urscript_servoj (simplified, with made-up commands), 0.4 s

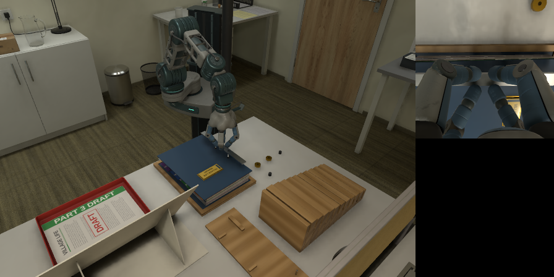R joints -9 -55 24 98 0 58 42, 399 389 863, 0 0 -100, 92 39 0, 22, tips 0 -20 156, 21 0 157, 0 21 157, -21 0 157. Torso joints 509. Base. Camera 1258 832 1597, -69 -41 -59, -51 86 -1
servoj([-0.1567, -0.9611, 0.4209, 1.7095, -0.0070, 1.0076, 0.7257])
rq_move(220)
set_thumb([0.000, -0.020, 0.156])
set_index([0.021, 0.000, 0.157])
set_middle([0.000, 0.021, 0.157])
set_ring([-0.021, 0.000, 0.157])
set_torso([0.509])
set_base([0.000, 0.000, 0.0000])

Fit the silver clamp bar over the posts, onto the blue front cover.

servoj([-0.1538, -0.9633, 0.4379, 1.7210, -0.0067, 0.9789, 0.7246])
rq_move(244)
set_thumb([0.000, 0.011, 0.135])
set_index([-0.024, 0.000, 0.120])
set_middle([0.000, -0.025, 0.120])
set_ring([0.024, 0.000, 0.120])
set_base([0.000, 0.000, 0.0001])
